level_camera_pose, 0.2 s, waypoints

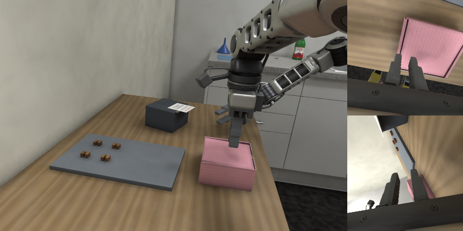R 173 302 836, -82 27 -51, 28 96 7, 22. L 154 256 564, 0 100 0, 16 0 99, 15. Base. Camera 374, 3 35 94, 100 -7 0
R543575459418527449528596507022 L539564391500600500516500599015 B500500500

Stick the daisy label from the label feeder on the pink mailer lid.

R538573469412522459526597497026 L538564391500600501515499599015
